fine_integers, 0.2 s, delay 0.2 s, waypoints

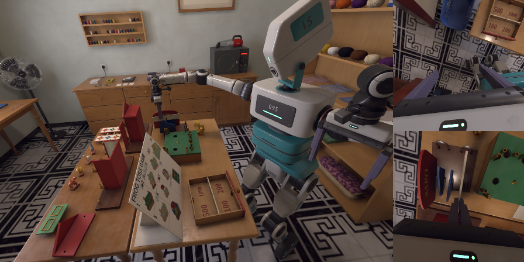R 448 -656 160, 0 0 -100, 35 94 0, 4. L 290 340 359, 0 0 -100, 0 -100 0, 128. Base. Camera 835 468 759, -43 -73 -53, -84 54 -5
44842,-65551,16029,5635,30866,50,369,29043,33950,35917,31413,15,7,12800,0,0,0

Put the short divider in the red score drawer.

44846,-65550,17529,5541,30939,-45,0,29085,33882,35904,31411,17,10,12800,-2,0,0
